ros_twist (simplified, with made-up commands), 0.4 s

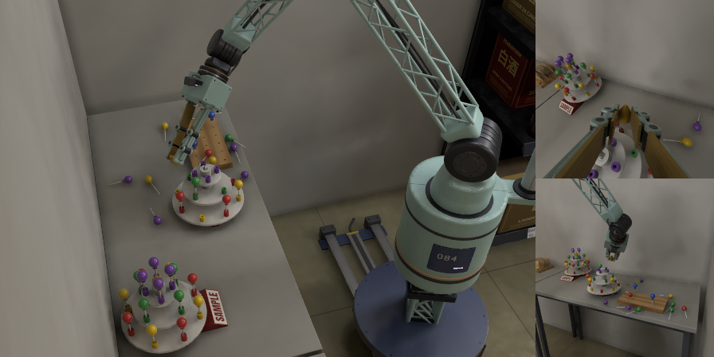R 74 -829 214, 69 -34 -64, -63 -72 -29, 26. Base. Camera 1372 -430 1397, -72 -7 -69, -11 99 0

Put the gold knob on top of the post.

twist: {linear: {x: -0.044, y: 0.069, z: 0.065}, angular: {x: -0.50, y: -0.32, z: 0.42}}
gripper: {position: 0.000}
cmd_vel: {linear: {x: 0.000, y: 0.000}, angular: {z: 0.000}}
